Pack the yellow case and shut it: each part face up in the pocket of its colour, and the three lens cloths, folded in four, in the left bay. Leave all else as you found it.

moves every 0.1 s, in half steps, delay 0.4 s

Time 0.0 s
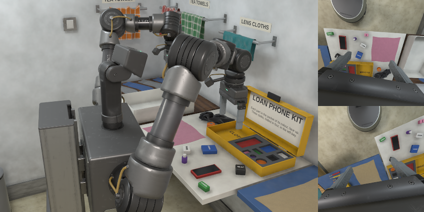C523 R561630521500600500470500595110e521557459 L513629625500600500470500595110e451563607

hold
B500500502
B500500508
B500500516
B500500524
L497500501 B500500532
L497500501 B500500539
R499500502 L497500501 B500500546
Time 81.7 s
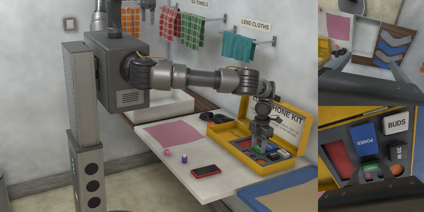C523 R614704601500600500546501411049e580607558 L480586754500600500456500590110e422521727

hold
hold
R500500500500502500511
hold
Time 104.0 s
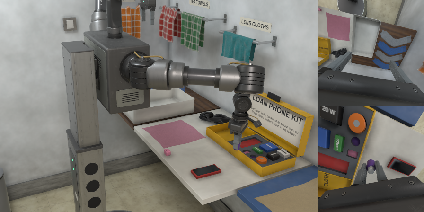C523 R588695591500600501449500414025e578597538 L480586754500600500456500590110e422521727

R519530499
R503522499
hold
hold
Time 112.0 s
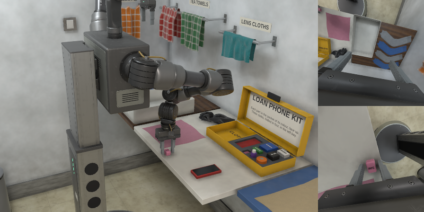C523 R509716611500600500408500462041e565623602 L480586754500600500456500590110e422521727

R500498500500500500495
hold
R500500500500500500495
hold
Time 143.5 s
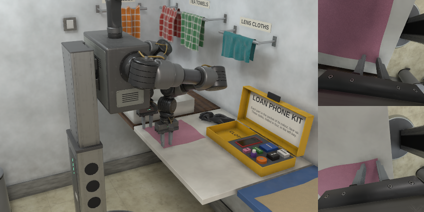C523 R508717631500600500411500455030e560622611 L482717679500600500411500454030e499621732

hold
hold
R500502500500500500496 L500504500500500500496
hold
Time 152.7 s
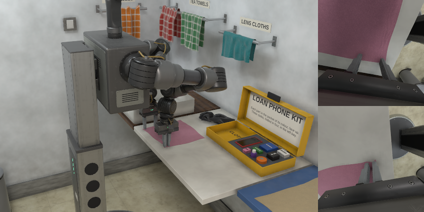C523 R508718631500600501411501455010e560623611 L486718681500600500411500455052e497621735

R500504500500500500495 L500504500500500500490
L500504500500500500490
L500504500500500500490
L500504500500500500490
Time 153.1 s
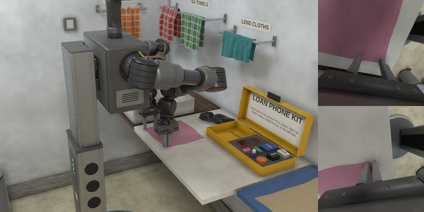C523 R508718631500600501411501455010e560623611 L486718681500600500411500455043e497621735

L502504501500500500490
L502504501500500500490
L502504501500500500490
L500504500500500500491
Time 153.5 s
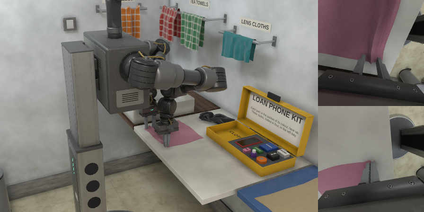C523 R508718631500600501411501455002e560623611 L486718681500600500411500455027e497621735

L500504500500500500494
hold
L500504500500500500495
hold
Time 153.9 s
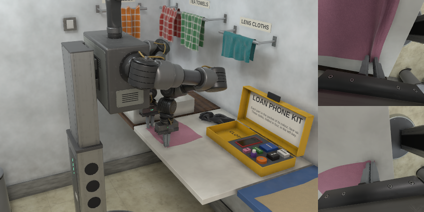C523 R508718631500600501411501455002e560623611 L486718681500600500411500455007e497621735

hold
hold
R502496501499500502500 L502498501
R505488503 L505492503499500502500
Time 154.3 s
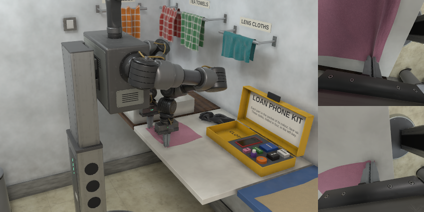C523 R508718631500600501411501455002e560623611 L486718681500600500411500455002e497621735

R510478506498500503500 L507484504498500503500
R512472507498500503500 L509476505
R516470509498500503500 L510474506500500504500
R517472510498500503500 L512476507500500504500
R521474512498500503500 L514480508497500505500
R521476512497500505500 L514484508497500505500
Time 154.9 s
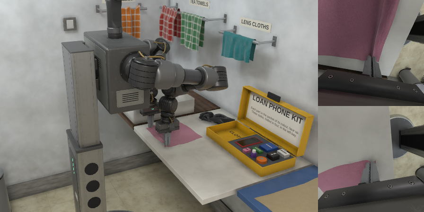C523 R509715631499600500411499455002e561621610 L487716681499600499411499455002e497620736

R522478514497500505500 L513486510497500505500
R523480515497500505500 L514486508498500503500
R524482514498500503500 L514486508498500503500
R524480514498500503500 L514488508497500505500
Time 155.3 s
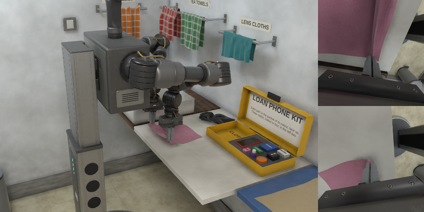C523 R513710633497600499411496455002e563615608 L489711683496600498411496455002e496614738

R524480514497500505500 L515488511497500505500
R524482514497500505500 L515488511498500503500
R524482514497500505500 L516486509498500503500
R523482513 L514486508497500505500
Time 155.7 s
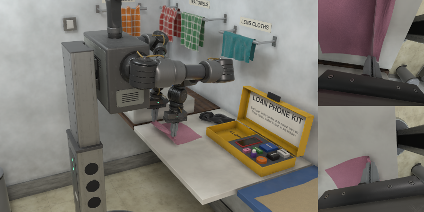C523 R518705636493600497411492455002e566611605 L492708684493600496411492455002e495610740

R519484511498500503500 L510490506
R514488508 L506494506501500503500
L503498504
L502498501
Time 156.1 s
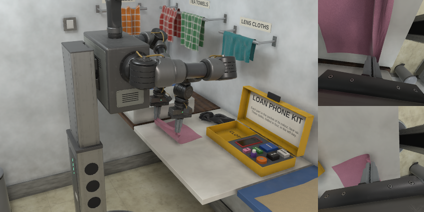C523 R523701639490599495411488455002e568607603 L495706686490599494411489455002e493607742

hold
hold
hold
hold
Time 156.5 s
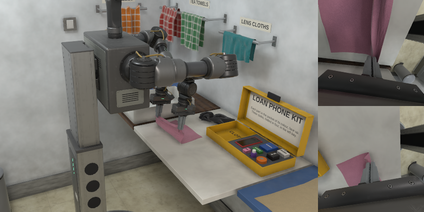C523 R526699641488599494412486455002e568605602 L497704687488599494412487455002e493605743

hold
R507504504499500502500e500498500 L503502502498500503500
R514508508e499496502 L507504504496500507500
R522512514498500503500 L511506509494500510500
R525514516497500505500 L513508510493500512500
R529514518497500505500 L515508511493500512500
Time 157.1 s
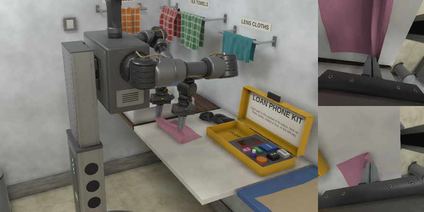C523 R526699641488599494412486455002e568605602 L497704687488599494411486455002e493605743

R530514517497500505500 L516508509495500513500
R530516517497500505500 L516508509495500513500
R530516517499500506500 L514508508493500512500
R530516517497500505500 L513508510493500512500
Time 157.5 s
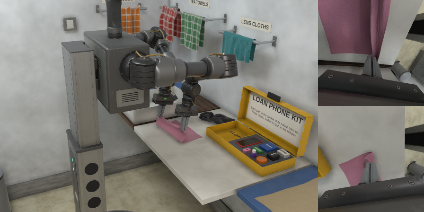C523 R530701644485599492412483456002e568605603 L499705689480598490413478456002e492606744

R528516516497500505500 L513510510492500514500
R525520516497500505500 L515512511494500515500
R525520516496500507500 L515514511493500517500
R526522515496500507500 L513514510493500517500
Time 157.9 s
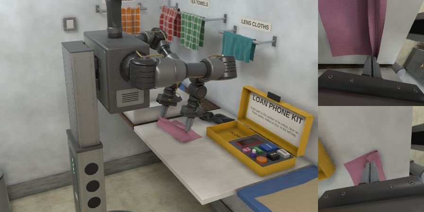C523 R536705647481598491413478456002e567607603 L502707691472595486415468457002e493607743

R526522515496500507500 L513514510492500518500
R523524515496500507500 L511516509492500518500
R524522514496500507500 L511516509493500517500
R519518511497500505500 L508512507493500512500
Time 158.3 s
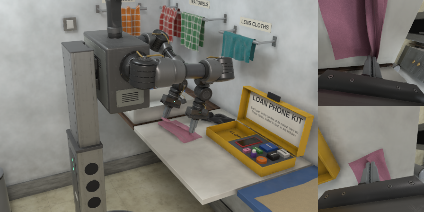C523 R541708651476596488414473456002e565610606 L505710693462590480419457459002e495609740

R515512506 L507506504495502509500
hold
R503502499 L499502502
hold
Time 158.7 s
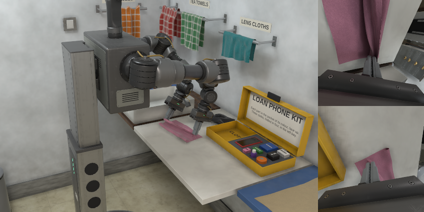C523 R546713654470594486416467457002e562614611 L508713694452584475425446462002e499613735

hold
hold
hold
R501500498500500500522 L498500499502500501526
hold
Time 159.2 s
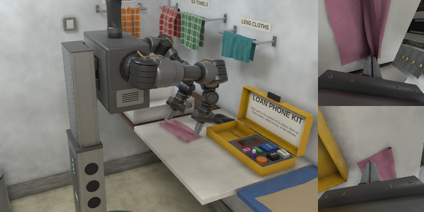C523 R547714655470594485416467457002e560615613 L509713695449582474427443463002e501614732

hold
hold
R500498500
hold
hold
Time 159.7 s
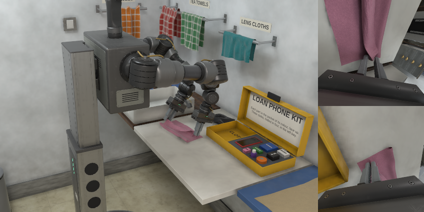C523 R547714655470594485416466457012e560615613 L509713695449582474427443463026e501614732

hold
R503494502499500497500 L507494504501500494500
R507488504501500494500 L515488506505500487500
R510478506506500490500 L522478510512500479500
R509470505508500486500 L526472508515500474500
